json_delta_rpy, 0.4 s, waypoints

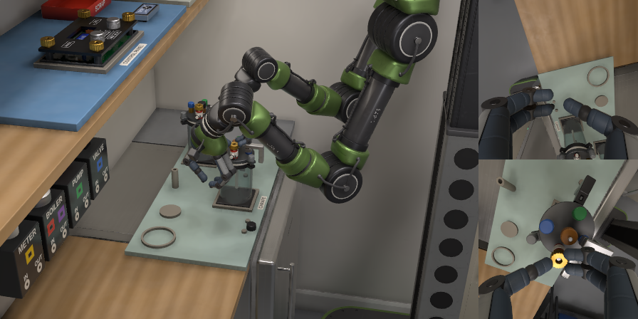R 486 134 210, 0 0 -100, -87 -50 0, 14, tips 0 -16 130, 12 16 131, -12 16 132. L 487 399 247, 1 0 -100, 95 -33 1, 13, tips 0 16 129, 12 -15 131, -12 -15 130. Base. Camera 124 1795 1117, 18 -85 -49, -98 -21 0

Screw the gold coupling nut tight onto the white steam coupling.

{"right": {"position": {"x": -0.1, "y": -0.4, "z": -2.2}, "rotation": {"roll": -0.1, "pitch": 0.0, "yaw": -11.0}, "grip": 0.00, "thumb": {"thumb_x": 0.0, "thumb_y": 5.7, "thumb_z": -3.9}, "index": {"index_x": 0.0, "index_y": -4.2, "index_z": -2.9}, "middle": {"middle_x": 0.0, "middle_y": -5.1, "middle_z": -3.0}}, "left": {"position": {"x": 0.2, "y": 0.1, "z": -0.3}, "thumb": {"thumb_x": 0.0, "thumb_y": -0.2, "thumb_z": -0.4}, "index": {"index_x": 0.0, "index_y": 0.3, "index_z": -0.1}, "middle": {"middle_x": 0.0, "middle_y": 0.4, "middle_z": -0.1}}}
